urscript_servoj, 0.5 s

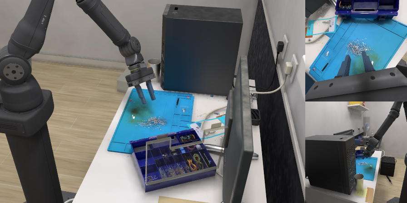R joints -28 37 107 123 -37 -64, 502 128 847, 42 -35 -84, -65 -76 -1, 36. Camera 734 -980 1618, -16 81 -57, 98 20 1
servoj([-0.4900, 0.6448, 1.8660, 2.1413, -0.6520, -1.1098])
rq_move(172)

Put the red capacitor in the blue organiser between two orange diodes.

servoj([-0.7545, 0.6321, 1.9807, 2.0770, -0.6464, -0.9187])
